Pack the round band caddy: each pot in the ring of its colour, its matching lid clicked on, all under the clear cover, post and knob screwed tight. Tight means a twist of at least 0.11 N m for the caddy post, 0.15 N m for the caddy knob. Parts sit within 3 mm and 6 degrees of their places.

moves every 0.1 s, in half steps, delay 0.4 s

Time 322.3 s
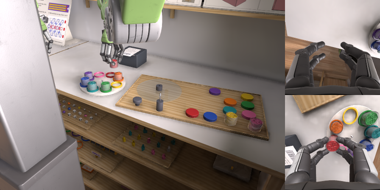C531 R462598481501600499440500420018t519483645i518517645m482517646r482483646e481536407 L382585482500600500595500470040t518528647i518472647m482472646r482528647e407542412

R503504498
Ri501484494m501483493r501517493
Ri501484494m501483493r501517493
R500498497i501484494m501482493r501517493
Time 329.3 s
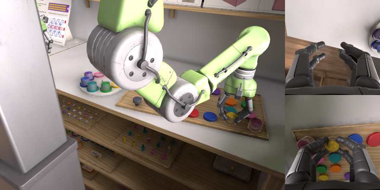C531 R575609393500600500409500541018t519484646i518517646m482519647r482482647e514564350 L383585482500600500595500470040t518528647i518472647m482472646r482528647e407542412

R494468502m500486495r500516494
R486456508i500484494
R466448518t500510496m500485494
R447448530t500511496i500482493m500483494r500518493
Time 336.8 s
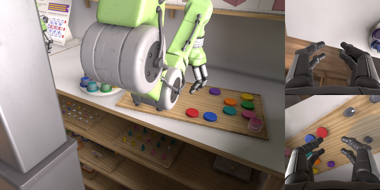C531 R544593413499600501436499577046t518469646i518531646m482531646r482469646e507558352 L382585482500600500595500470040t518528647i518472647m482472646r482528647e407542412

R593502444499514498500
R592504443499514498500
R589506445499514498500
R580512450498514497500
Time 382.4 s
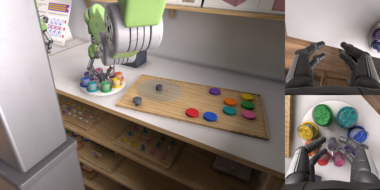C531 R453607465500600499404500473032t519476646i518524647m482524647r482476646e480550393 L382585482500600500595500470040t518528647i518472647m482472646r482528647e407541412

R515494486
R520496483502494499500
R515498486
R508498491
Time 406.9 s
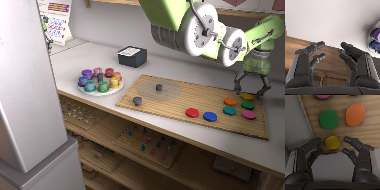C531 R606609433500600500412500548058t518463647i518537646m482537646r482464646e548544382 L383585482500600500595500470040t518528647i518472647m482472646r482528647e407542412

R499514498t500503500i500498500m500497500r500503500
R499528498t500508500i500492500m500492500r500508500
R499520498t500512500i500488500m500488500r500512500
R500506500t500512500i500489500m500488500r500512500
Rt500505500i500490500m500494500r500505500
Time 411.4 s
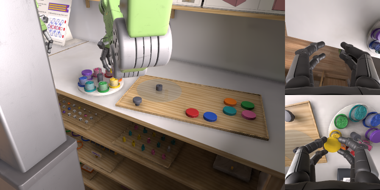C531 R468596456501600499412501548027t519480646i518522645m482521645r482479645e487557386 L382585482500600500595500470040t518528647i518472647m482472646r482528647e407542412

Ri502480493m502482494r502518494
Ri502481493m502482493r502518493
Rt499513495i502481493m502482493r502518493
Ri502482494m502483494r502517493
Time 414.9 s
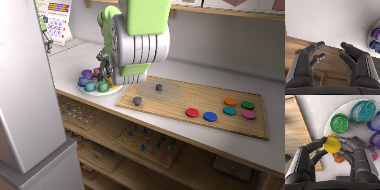C531 R467607457500600500412500547025t519480645i518522645m482520645r482480645e488561384 L382585482500600500595500470040t518528647i518472647m482472646r482528647e407542412

R501504494t500499500i500501500m500501500r500499500
R501502494t500499500i500501500m500501500r500499499
R502498496t500498500i500501500m500501500r500498500
Rt499490501i500509501m500509501r500490501
R500496497t499486501i500515501m500515501r500485501
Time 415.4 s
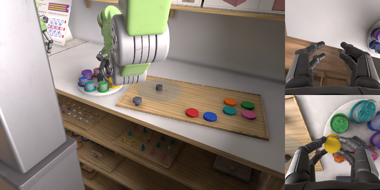C531 R467607457500600500412500548030t520478646i518524645m482522645r482478646e488561384 L382585482500600500595500470040t518528647i518472647m482472646r482528647e407542412

R500490497t499489501i500512501r500488501
R500484497t499495500i500505500m500506500r500494500
R500472497500496500500m500501500r500499500
R502458496500486500500i500499500
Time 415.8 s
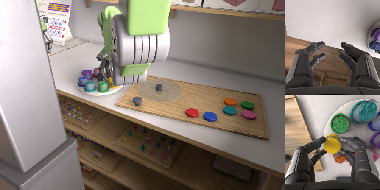C531 R468607456500600500412500548042t519471646i518529646m482528646r482472646e488562384 L382585482500600500595500470040t518528647i518472647m482472646r482528647e407542412

R516456488500476500500
R536464475500470500500
R552474463500466500500
R560486460499464498500
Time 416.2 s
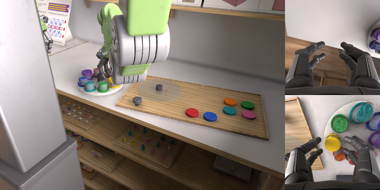C531 R468602456500600500411500545058t518463647i518537646m482537646r482463646e487560385 L382585482500600500595500470040t518528647i518472647m482472646r482528647e407542412

R561494458499464498500
R561500458499464498500
R561502458499464498500
R560504457499464498500
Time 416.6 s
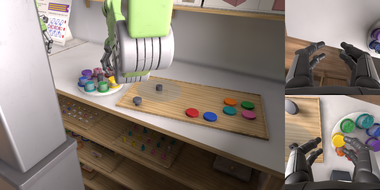C531 R476595451499600501403499523057t518463646i518536646m482536646r482463646e492559378 L382585482500600500595500470040t518528647i518472647m482472646r482528647e407542412

R560504457499466498500
R561504458499466498500
R561504458499464498500
R561506458499464498500
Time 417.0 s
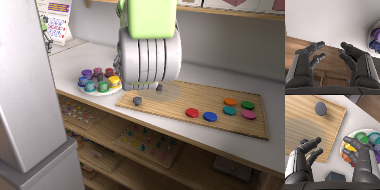C531 R489595442500600501400500495057t518463646i518536646m482536646r482463646e497559368 L382585482500600500595500470040t518528647i518472647m482472646r482528647e407542412

R560504457499466498500
R560504457499466498500
R559504458500464500500
R561504458500464500500
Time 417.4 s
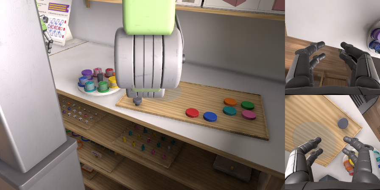C531 R503596433500600500405500469057t518463646i518536646m482536646r482463646e501559359 L382585482500600500595500470040t518528647i518472647m482472646r482528647e407542412

R561504458499464498500
R560506460499466498500
R559506458499466498500
R559508458499464498500
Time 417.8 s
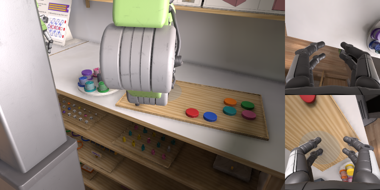C531 R516597424499600501417500444057t518463646i518536646m482536646r482463646e502558351 L382585482500600500595500470040t518528647i518472647m482472646r482528647e407542412

R559510458499464498500
R559514458499466498500
R555518463502468499500
R544528469502472499500
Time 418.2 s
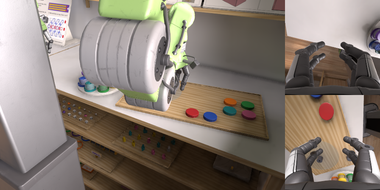C531 R529598415499600500435500424057t518463646i518536646m482536646r482463646e502556346 L383585482500600500595500470040t518528647i518472647m482472646r482528647e407542412

R529534478500482497500
R513532490
R502526496
R499518498500500500500
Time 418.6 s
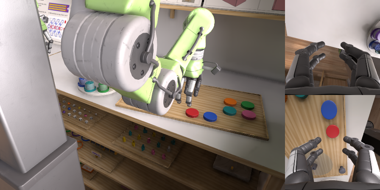C531 R541602407499600500456500410057t518463646i518536646m482536646r482463646e502557343 L383585482500600500595500470040t518528647i518472647m482472646r482528647e407542412

R499508498
hold
hold
hold
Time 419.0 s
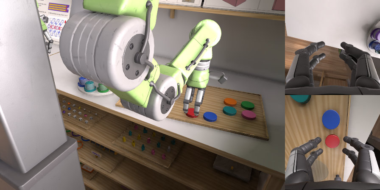C531 R544609405500600500461500408057t518463646i518536646m482536646r482463646e501559343 L383585482500600500595500470040t518528647i518472647m482472646r482528647e407542412

hold
R502516499t500506500i500495500m500495500r500505500
R502530499t500511500i500489500m500489500r500511500
R500522497t500512500i500488500m500488500r500512500
R499508498t500511500i500488500m500489500r500512500
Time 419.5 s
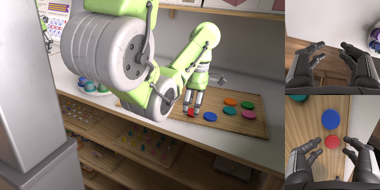C531 R544609405500600500462500408057t518463646i518536646m482536646r482463646e501559343 L383585482500600500595500470040t518528647i518472647m482472646r482528647e407542412

Rt500507498i500489498m500490498r500510498
R500502497t500517494i500475491m500476491r500524491
Rt500526488i500463481m500462481r500537481
Rt500527487i500463480m500462480r500538480
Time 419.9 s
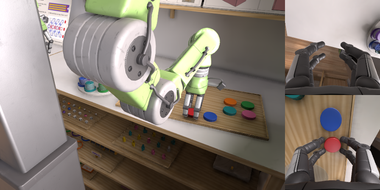C531 R544614406500600500461500408033t518476647i518525647m482525646r482475647e501561342 L383585482500600500595500470040t518528647i518472647m482472646r482528647e407542412

Rt499525488i500465482m500465482r500536482
Rt499523489i500467484m500467484r500534483
R499498498t499522490i500468484m500468484r500533484
R499492498i500468485m500468485
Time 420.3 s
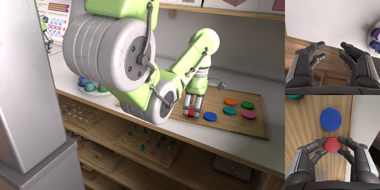C531 R544614406500600500461500408025t519480645i518521645m482521645r482479645e501561342 L382585482500600500595500470040t518528647i518472647m482472646r482528647e407542412

R500480500
R498466501
R494452502
R483438510
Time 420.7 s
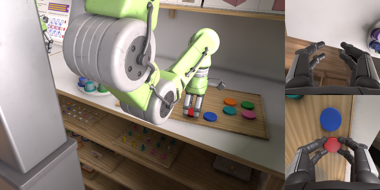C531 R544613406500600500462500408025t520480645i518521645m482521645r482479645e501561342 L383585482500600500595500470040t518528647i518472647m482472646r482528647e407542412

R469430526500502500500t498521491i501469485m501469485r501532485
R451438542
R437450556
R427466566
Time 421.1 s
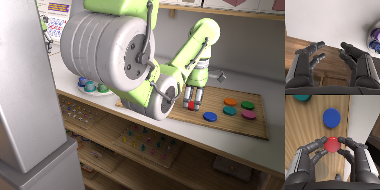C531 R542603407500600500461500408025t520480645i518521645m482521645r482479645e502557343 L383585482500600500595500470040t518528647i518472647m482472646r482528647e407542412

R424484568498502501500e503482543 Le500502500
R421494568e499490546
R419496569e496498551
R419498569e491500554
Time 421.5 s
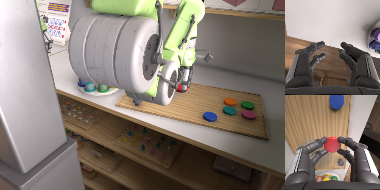C531 R529592419501600500461500408025t519480645i518521645m482521645r482479645e503552350 L383585482500600500595500470040t518528647i518472647m482472646r482528647e407542412

R420498570504502502500
R422500569
R422500569
R422500569501502502500
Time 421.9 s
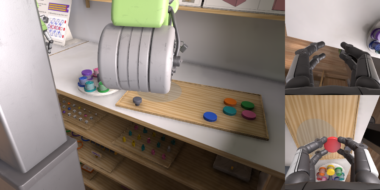C531 R512591435501600499460499408025t519480645i518521645m482521645r482479645e502550362 L382585482500600500595500470040t518528647i518472647m482472646r482528647e407543412

R422498569i501469485m501469485r501532484
R422498569i501469485m501469485r501532484
R419498569i501469485m501469485r501532484
R422500569i501469485m501469485r501532485
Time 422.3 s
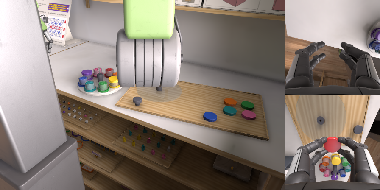C531 R494591451501600499459499409025t519480645i518521645m482521645r482479645e498549377 L382585482500600500595500470040t518528647i518472647m482472646r482528647e407543412

R424502568504502502500i501469485m501469485r501532485
R427506566i502469485m502469485r502532485
R433512561i502469485m502469485r502532484
R448520547i502469485m502469485r502532484
